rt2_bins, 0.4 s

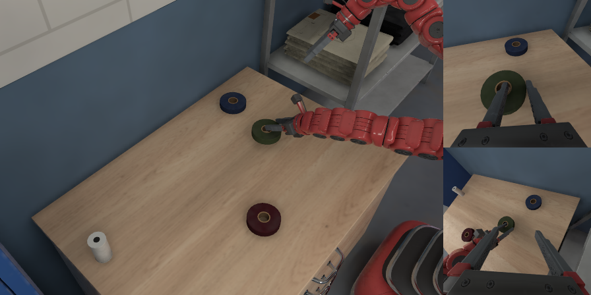R 706 28 280, 40 50 -77, 41 -85 -34, 80. L 716 165 69, 78 -12 -62, -15 -99 1, 39. Camera 201 992 1009, 45 -50 -74, -74 -67 0

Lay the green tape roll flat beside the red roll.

0 128 128 128 128 128 128 0 81 167 130 128 128 152 163
